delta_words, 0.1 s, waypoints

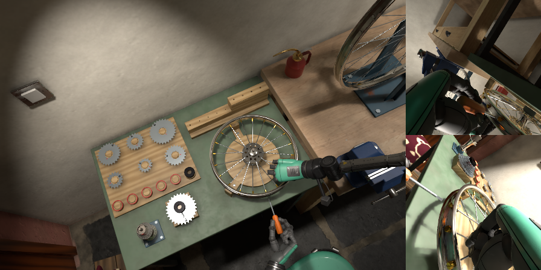R 144 1093 302, -26 92 31, -96 -22 -14, 0, tips 21 44 80, 18 48 124, 6 44 75, -10 40 66, -23 39 60. L 136 1126 136, -22 -17 96, -90 -35 -27, 11, tips 14 -32 124, 23 -59 125, 6 -57 125, -10 -43 56, -22 -42 50. Base. Camera 1181, -10 91 39, 99 11 0

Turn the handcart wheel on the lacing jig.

R right 14 down 1 away 17 tipaway 1 ccw 1t500500500i500501500m500500500r500500501l500500500 L left 2 up 2 tipaway 8 cw 6 tipright 30 close 11t501480493i498513495m501508496r500500500l500500500 B500500500
